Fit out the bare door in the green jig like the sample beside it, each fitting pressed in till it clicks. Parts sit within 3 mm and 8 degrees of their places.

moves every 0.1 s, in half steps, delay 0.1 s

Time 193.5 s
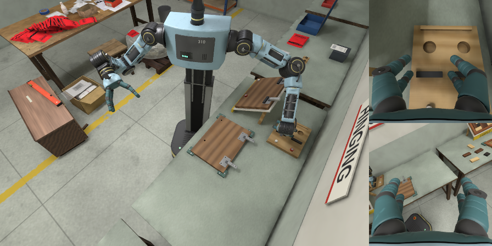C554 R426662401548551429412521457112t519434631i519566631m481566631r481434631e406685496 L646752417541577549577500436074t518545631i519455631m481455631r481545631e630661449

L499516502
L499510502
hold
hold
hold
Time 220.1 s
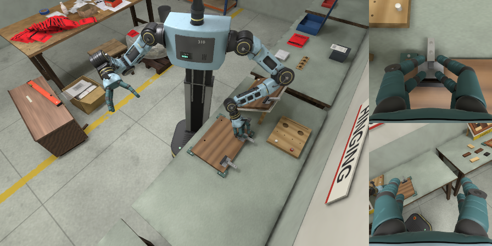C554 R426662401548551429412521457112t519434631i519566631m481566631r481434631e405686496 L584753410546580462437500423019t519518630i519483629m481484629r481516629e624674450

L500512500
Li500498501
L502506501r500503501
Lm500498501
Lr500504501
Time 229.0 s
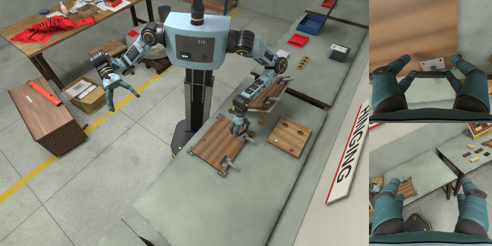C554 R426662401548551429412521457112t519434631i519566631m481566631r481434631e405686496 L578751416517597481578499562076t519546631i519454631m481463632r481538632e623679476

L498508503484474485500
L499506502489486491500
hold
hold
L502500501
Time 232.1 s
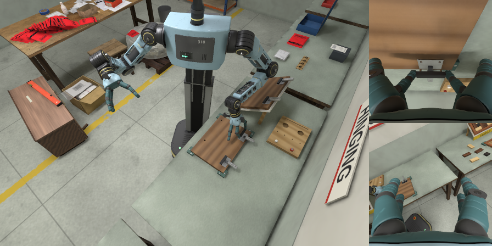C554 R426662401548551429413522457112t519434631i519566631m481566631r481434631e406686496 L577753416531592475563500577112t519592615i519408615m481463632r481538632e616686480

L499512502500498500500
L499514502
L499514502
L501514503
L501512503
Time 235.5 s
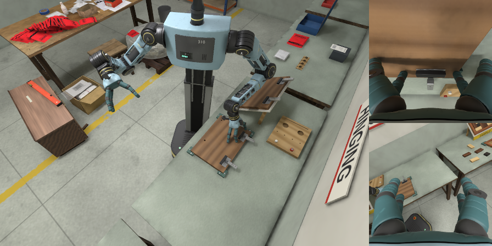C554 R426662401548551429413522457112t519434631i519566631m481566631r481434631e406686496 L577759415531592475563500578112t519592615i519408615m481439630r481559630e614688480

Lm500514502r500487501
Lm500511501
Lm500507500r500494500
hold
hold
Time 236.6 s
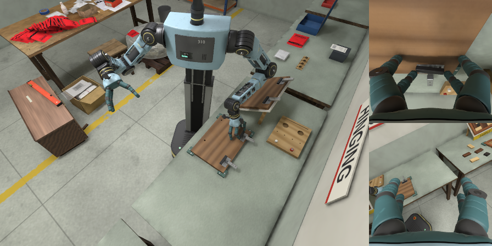C554 R426662401548551429413521457112t519434631i519566631m481566631r481434631e406686496 L577756416531592475563500578099t519557631i519442630m481465631r481536631e615687480

L502480501511500512500i500513500m500505500
L503480499521500523500i500512500m500505500
L503482499531500537500i500512500
L506484499539500549500i500512500
L508484495546500558500i500512500
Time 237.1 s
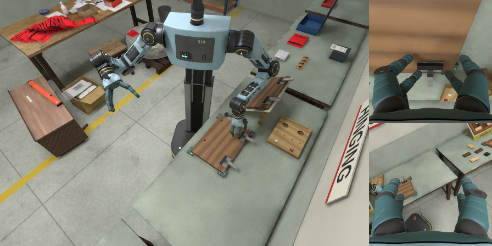C554 R426662401548551429413522457112t519434631i519566631m481566631r481434631e406686496 L577752416517598487563499578087t519563631i519460631m481474631r481540631e618685479

L509484494548500562500i500512500
L508484491548500562500t500492502i500510499m500511497r500489499
L507486493542500556500t500473503i500531489m500533485r500463490
L504488493534500546500t500491499i500504500m500499500r500491500
L502492497524500532500t500495498r500496501
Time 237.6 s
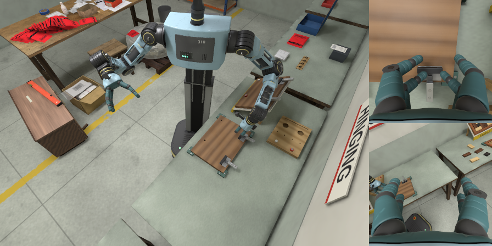C554 R426662401548551429413522457112t519434631i519566631m481566631r481434631e406686496 L578750415478596519563499578047t519548634i519484628m481492626r481521629e621682474

L501494498514500519500t500498497
Lt500491499
L501498503t500489500
Lt500488500
Lt500488500i500499500
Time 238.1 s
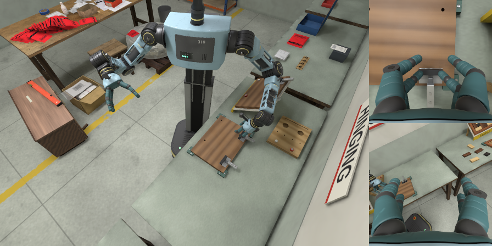C554 R426662401548551429412521457112t519434631i519566631m481566631r481434631e406686496 L578749415467591527563500578045t519537631i519476631m481476631r481525631e620683471

Lt500488500
Lt500489498i500517495m500517495r500483495
Lt500476491i500537481m500537481r500462481
L502502501t500498500i500497500m500497500r500503500
L504508501i500485504m500485504
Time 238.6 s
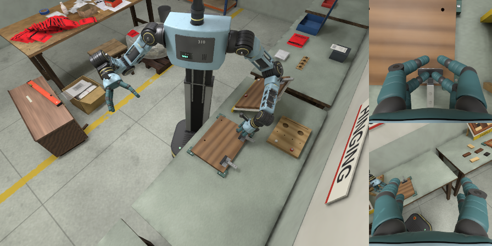C554 R426662401548551429412521457112t519434631i519566631m481566631r481434631e406686496 L578749415467591527563500578001t519515627i519497623m481495625r481506625e620683471

L506514502
L506516502
L503514502
L502514501
L500516500
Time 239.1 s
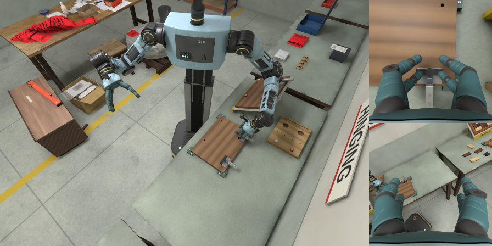C554 R426662401548551429412521457112t519434631i519566631m481566631r481434631e406686496 L579752415467591527563500577032t519524631i519476631m481476631r481524631e620683471

L499520502
L501524503m500499501
L501528503r500499501
L503528502m500498501
L503528502m500497502
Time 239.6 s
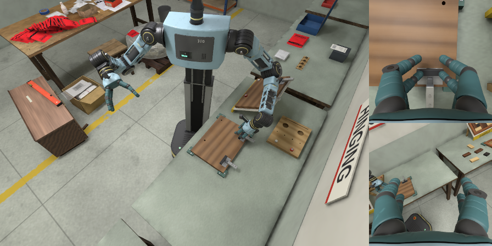C554 R425662402548551429413522457112t519434631i519566631m481566631r481434631e406685496 L579752415468591526563500578032t519524631i519476631m481477630r481526630e619684470

Lr500498502
hold
Lm500496503
hold
Lt500504500i500497500m500492503r500501503
L502526501t500506500i500494500m500488503r500505503
L502522501t500506500m500487503r500506503
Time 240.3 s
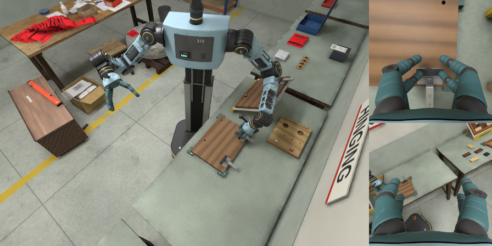C554 R426662402548551429413521457112t519434631i519566631m481566631r481434631e406686496 L579752415469592525563500578035t519526631i519474631m481477630r481525630e619684470

L502510501m500485503r500507503
L502492501m500484503r500508503
L504476501504502505500m500483502r500510502
L508462503502506504500m500485501r500510502
L522458503504518505500m500499499r500503499
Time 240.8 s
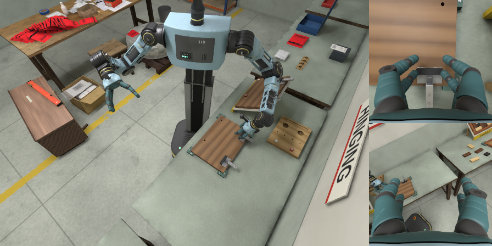C554 R426662401548551429412521457112t519434631i519566631m481566631r481434631e405686496 L579751414468591527563500577044t519530631i519470631m481463633r481531633e620683471

L540466505504536505500m500506498r500498498
L564480501507556507500m500509498
L586490496512574508500m500506499
L601496492515586507500
L606496488516594505500m500502500
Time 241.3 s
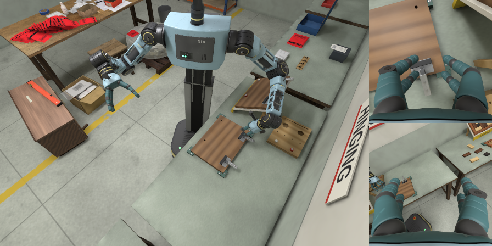C554 R426662401548551429412521457112t519434631i519566631m481566631r481434631e405686496 L590746415475588540585500553044t519530631i519470631m481468631r481531631e624678465

L606496483517598504500e505466422
L607496479516598501500
L607496474517598499500
L606496469517600496500
L601496463516600494500
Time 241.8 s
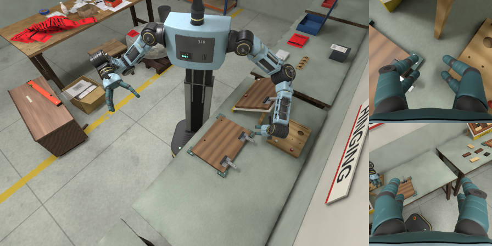C554 R426662401548551429412521457112t519434631i519566631m481566631r481434631e405686496 L612745411506582557599501488044t519531631i519470631m481470631r481531631e624673451

L598498459515600491500
L593498456514600490500
L591498452513600487500
L587498447510602485500
L585498443508602484500
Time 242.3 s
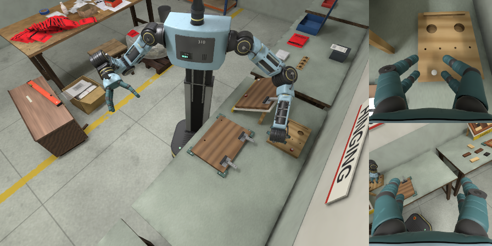C554 R426662401548551429412521457112t519434631i519566631m481566631r481434631e406686496 L633745402547575546569501428044t519531631i519470631m481470631r481531631e623670444

L580500440506602483500
L575500439504598483500
L563504443503588485500
L552510450500574488500
L535516465498554492500
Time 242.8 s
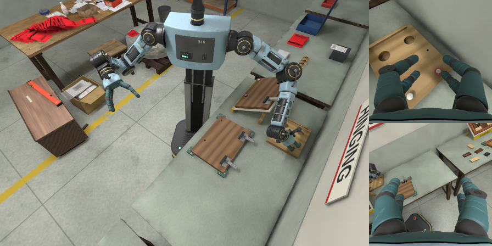C554 R426662401548551429412521457112t519434631i519566631m481566631r481434631e406686496 L649745389574567509511501401044t519531631i519470631m481470631r481531631e627665445

L520518477499536494500
L507518490
L502512497
L500508500
hold
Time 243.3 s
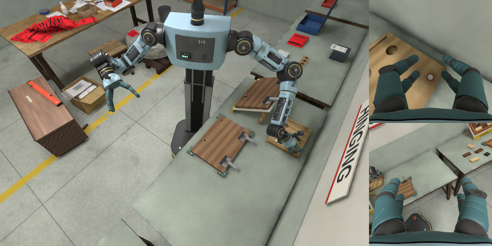C554 R426662401548551429412521457112t519434631i519566631m481566631r481434631e406686496 L653748385576564494491501400044t519531631i519470631m481470631r481531631e627664446

hold
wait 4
L496496502
hold
hold
hold
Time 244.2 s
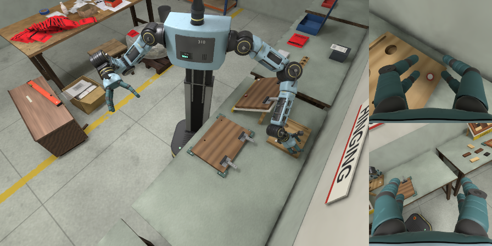C554 R426662401548551429412521457112t519434631i519566631m481566631r481434631e406686496 L653748385576564493491500400044t519531631i519470631m481470631r481531631e627664446

L499500502t500498500i500502500m500502500r500498500
L499504502t500495500i500504500m500505500r500495500
L498512503i500504500
L498518503t500495500i500504500m500505500r500495500
L498524503t500495500i500504500m500505500r500495500
L498524503t500495500i500504500m500505500r500495500
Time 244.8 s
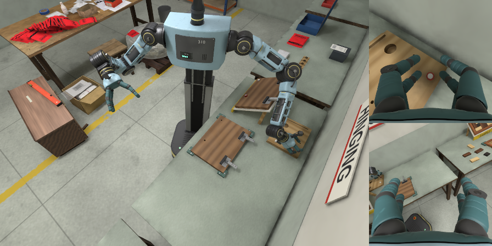C554 R426662401548551429412521457112t519434631i519566631m481566631r481434631e406686496 L653750385576564493491500400036t519526631i519473631m481474631r481526631e627665446

L499520502t500495500i500504500m500505500r500495500
L499512502t500495500i500504500m500505500r500495500
L499506502t500495500i500504500m500505500r500495500
Lt500495500i500504500m500505500r500495500
Lt500495500i500504500m500505500r500495500
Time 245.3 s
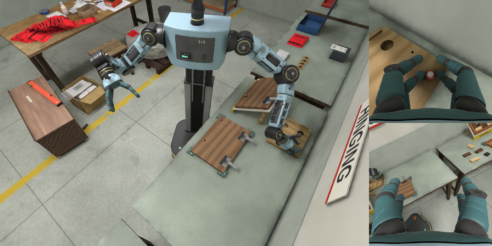C554 R426662401548551429412521457112t519434631i519566631m481566631r481434631e406686496 L652753385576564493491500400023t519518631i519479631m481481631r481519631e625668445

Lt500495500i500504500m500505500r500495500
Lt500495500i500504500m500499500r500501500
Lt500495500i500498500m500499500r500501500
Lt500495500
Lt500495500
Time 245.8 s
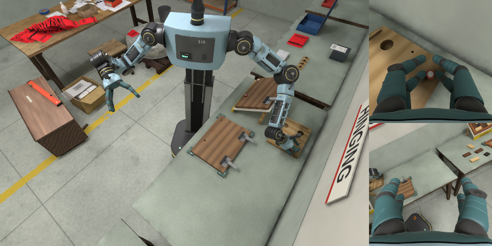C554 R426662401548551429412521457112t519434631i519566631m481566631r481434631e406686496 L652753385576564493491500400010t519510631i519484631m481483631r481517631e625668445

Lt500495500
Lt500498499i500506499m500507498r500493498
Lt500494497i500514496m500514495r500486495
Lt500499500i500504500m500501500r500499500
Li500502501
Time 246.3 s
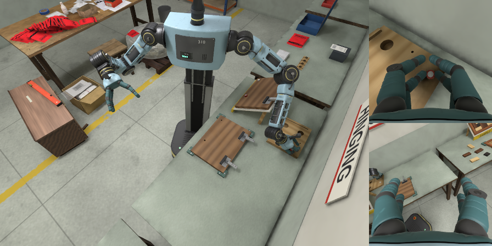C554 R426662401548551429412521457112t519434631i519566631m481566631r481434631e406686496 L652753385576564493491500400002t519504630i519486630m481485631r481516631e625668445

Li500501502
L501494503
L501484503i500504501
L499472502i500505500
L496460502i500505500
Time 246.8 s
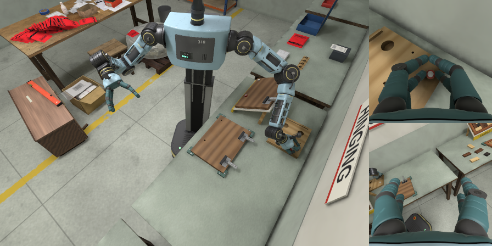C554 R426662401548551429412521457112t519434631i519566631m481566631r481434631e406686496 L652752385576564493491500400000t519504631i519489631m481484631r481517632e625668445

L494452501m500502499r500498499
L481452504500506500500t500496498i500506497m500506498r500493498
L458460509500512500500i500505497
L423472512500520500500i500505497m500506498
L388486518500530500500
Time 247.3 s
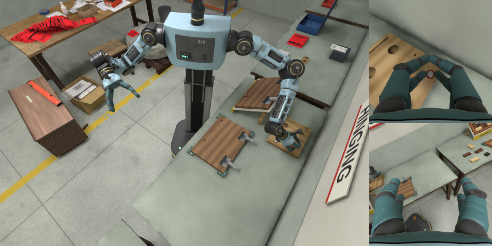C554 R426662401548551429412521457112t519434631i519566631m481566631r481434631e406686496 L648744385576564490487500401000t519504631i519492631m481484631r481516631e629661446

L359494523500538500500t500497499
L339498527500542500500
L329498527500544500500
L325498527500546500500
L323498526500546500500i500504498
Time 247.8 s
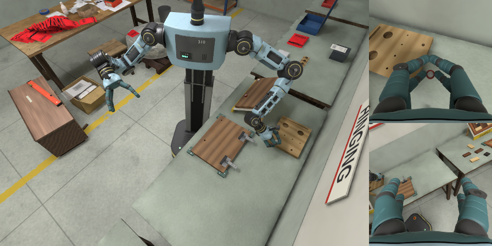C554 R426662401548551429412521457112t519434631i519566631m481566631r481434631e406686496 L619743389571564471461501408000t519504631i519491631m481484631r481516631e628663447

L321500526499548502500
L321500526499548502500t500498499
L321498526499548502500
L323498526500548500500
L322498528500548500500
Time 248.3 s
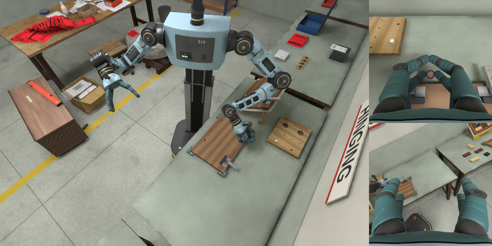C554 R426662401548551429412521457112t519434631i519566631m481566631r481434631e405686496 L579743394555565447431500428000t519504631i519491631m481484631r481516631e617680445

L323498526500548500500
L323498526499548502500
L328500526499546502500
L332502527499546502500
L352508523500540500500
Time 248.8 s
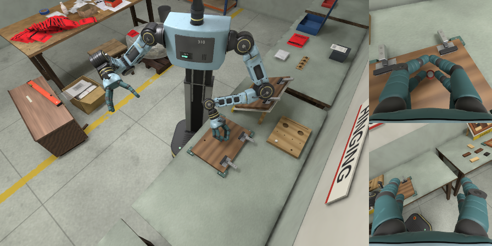C554 R426662401548551429412521457112t519434631i519566631m481566631r481434631e405686496 L547743398538564434413500451000t519504631i519491631m481484631r481516631e602690442

L380516520500534500500
L415522514499524502500i500504498
L451528509
L477526506501508503500
L492518502
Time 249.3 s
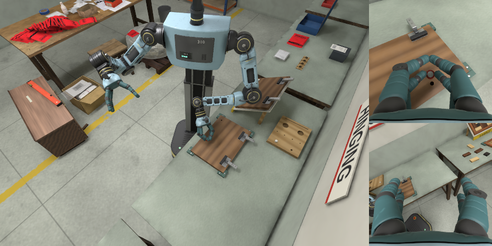C554 R426662401548551429412522457112t519434631i519566631m481566631r481434631e405686496 L526746401525564427405500468000t519504631i519491631m481484631r481516631e588696440

L499510502
hold
L502502501500500500500
hold
Lt500499499
hold
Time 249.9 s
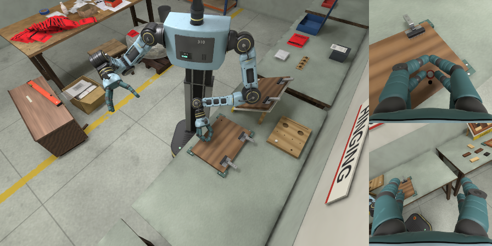C554 R426662401548551429413522457112t519434631i519566631m481566631r481434631e406686496 L525748401524564427405500469000t519504631i519491631m481484631r481516631e587697441

hold
hold
L504500501t500498499
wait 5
L502500504
L501502506
L501504510
L498506513
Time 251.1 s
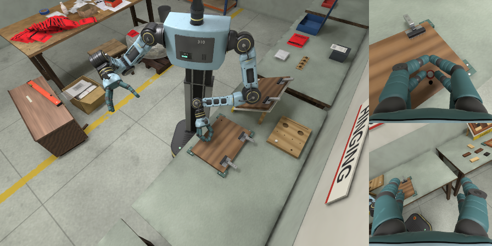C554 R426662401548551429413522457112t519434631i519566631m481566631r481434631e406686496 L526749401524564427405500469000t519504630i519491630m481484631r481516631e587697441

L497506515
L497506515
L498506513
L500506512
L499504509i500503498
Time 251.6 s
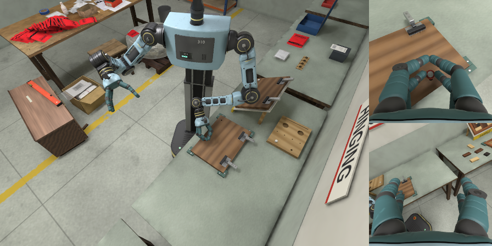C554 R426662401548551429413522457112t519434631i519566631m481566631r481434631e406686496 L525750403524564427405500469000t519504630i519491630m481484631r481516631e586697442

L500504507
L501506506
L501508503i500503499
L502512501
L502514501
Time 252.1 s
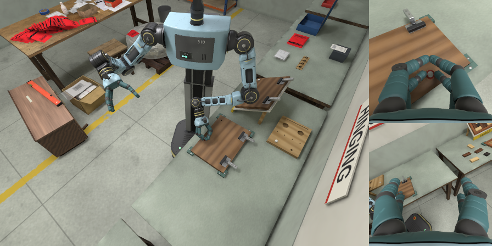C554 R426662401548551429413522457112t519434631i519566631m481566631r481434631e406686496 L525751404524564427405500469000t519504630i519491630m481484631r481516631e586698442

L502512501
L502510501
Li500504499
hold
hold
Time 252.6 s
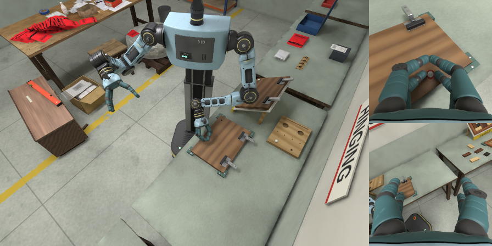C554 R426662401548551429413522457112t519434631i519566631m481566631r481434631e406686496 L524754404524564427405500469000t519504630i519491630m481484631r481516631e585698443

hold
Lt500502500i500500499m500504499r500496499
Lt500511501i500493500m500499500r500501499
Lt500517501i500487501m500495500r500505500
Lt500516501i500487501m500494500r500506500
Lt500509500m500495500r500505500
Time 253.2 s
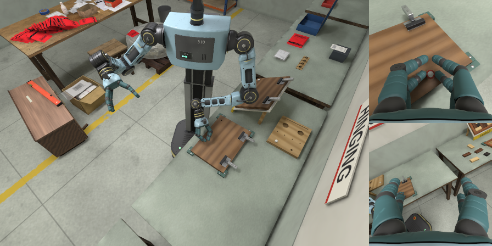C554 R426662401548551429413522457112t519434631i519566631m481566631r481434631e406686496 L524754404524564427405500469017t519517631i519484631m481482631r481519631e585698443

hold
Lr500501500
hold
L503496502t500499500i500501500
L503490502
L503484502e505500503
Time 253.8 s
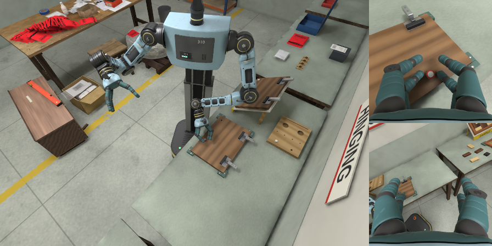C554 R426662401548551429413522457112t519434631i519566631m481566631r481434631e406686496 L524753404524564427405500469028t519522631i519478631m481478631r481522631e585698443

L504480501e505500503
L511482505
L520488510
L526494515
L531498515
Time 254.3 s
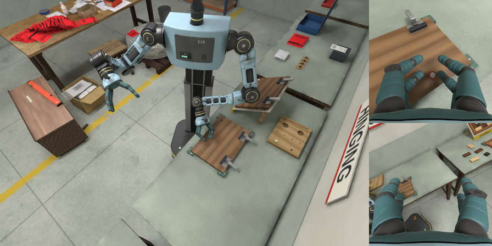C554 R426662401548551429413522457112t519434631i519566631m481566631r481434631e406686496 L526750405524564427405500469027t519522631i519478631m481478631r481522631e587698443

L526502512
L516504508
L508508505498500499500
L503512502
L502518501
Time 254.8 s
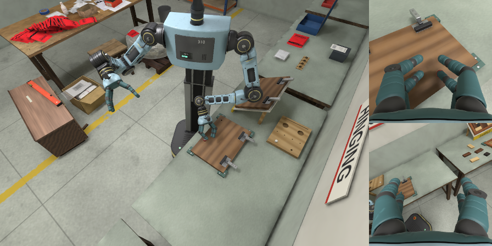C554 R426662401548551429413522457112t519434631i519566631m481566631r481434631e406686496 L530751407524564427405500469027t519522631i519478631m481478631r481522631e591697444

L502520501
L503522502
hold
hold
hold
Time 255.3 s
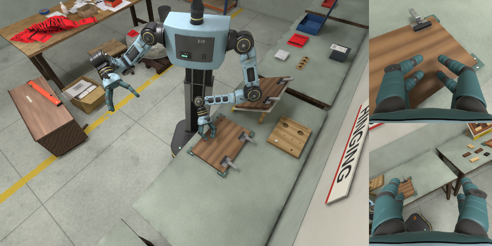C554 R426662402548551429413522457112t519434631i519566631m481566631r481434631e406685496 L529752407523563426405498468027t519522631i519478631m481478631r481520630e590697445

L507518504t500504500i500496500m500497500r500507502
L507512504t500507500i500494500m500494500r500511503
L505498503t500506500i500494500r500513503
L505484503r500513503
L504468501r500513503
L510454495502498497500r500509501
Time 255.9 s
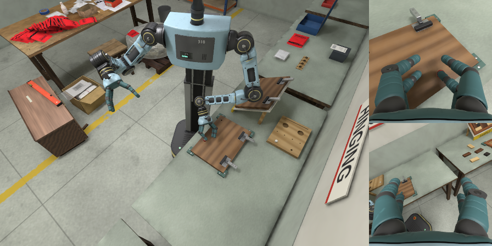C554 R426662401548551429413521457112t519434631i519566631m481566631r481434631e405686496 L530751407524564427405499469039t519528631i519472631m481472631r481529632e591697444

L530456484501492498500r500499499
L555468471500484500500r500495499
L589482455500474500500
L618492443500466500500
L639496440500460500500
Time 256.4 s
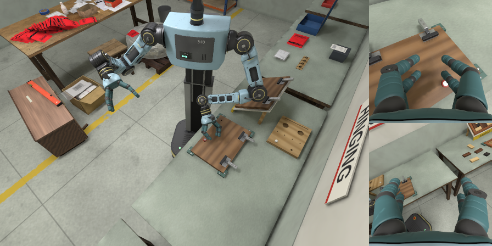C554 R426662401548551429413522457112t519434631i519566631m481566631r481434631e405686496 L537744403529564429407500462040t519528631i519472631m481472631r481530632e596694443

L651498441498456499500
L657498449498456499500
L660498459498454499500
L663498473500454500500
L663498480500454500500
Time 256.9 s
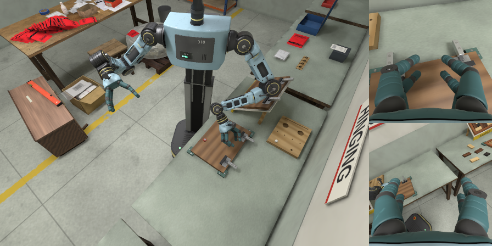C554 R426662401548551429413522457112t519434631i519566631m481566631r481434631e406686496 L567744392548564441422500437040t519528631i519472631m481472631r481529632e611684443

L665498493500454500500
L665498503498454499500
L665498514498454499500
L666498524500454500500
L661500535500454500500
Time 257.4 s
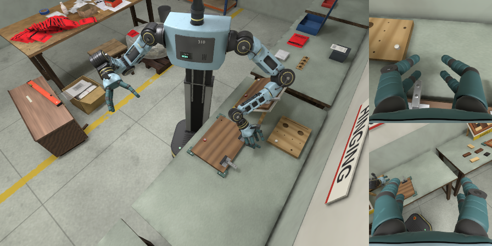C554 R426662401548551429413522457112t519434631i519566631m481566631r481434631e406686496 L601744390564564459446500416040t519528631i519472631m481472631r481529632e624671446

L653500540500456500500
L627504540500464500500
L601510535500472500500
L565514525500482500500
L537516517
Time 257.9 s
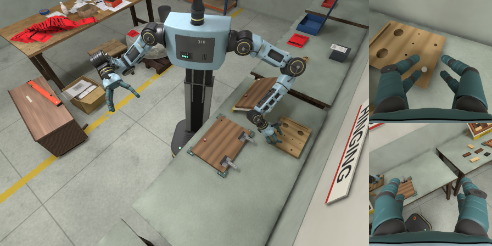C554 R426662401548551429413521457112t519434631i519566631m481566631r481434631e406686496 L631746398573565479472500404040t519528631i519472631m481472631r481529632e631658449

L518512509501494498500
L506510506
hold
hold
hold
